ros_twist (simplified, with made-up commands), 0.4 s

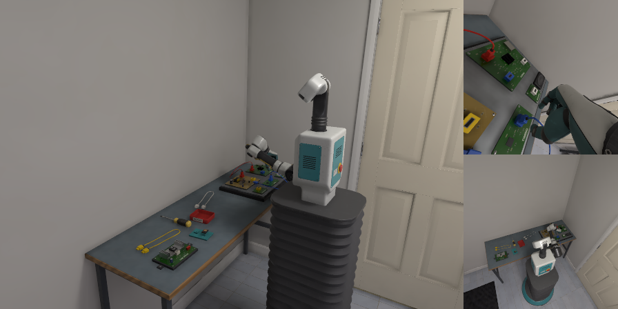R 453 -495 133, -21 -5 -98, 0 -100 5, 22, tips 15 21 124, 15 72 125, 7 44 75, -10 41 65, -22 40 58. Base. Camera -448 1356 888, 52 -80 -31, -84 -55 1

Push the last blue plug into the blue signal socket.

twist: {linear: {x: -0.001, y: -0.001, z: 0.016}, angular: {x: 0.00, y: 0.00, z: 0.00}}
gripper: {position: 0.021}
thumb: {thumb_x: 0.000, thumb_y: 0.000, thumb_z: 0.000}
index: {index_x: 0.000, index_y: 0.000, index_z: 0.000}
middle: {middle_x: 0.000, middle_y: 0.000, middle_z: 0.000}
ring: {ring_x: 0.000, ring_y: -0.003, ring_z: 0.003}
little: {little_x: 0.000, little_y: 0.000, little_z: 0.003}
cmd_vel: {linear: {x: 0.000, y: 0.000}, angular: {z: 0.000}}
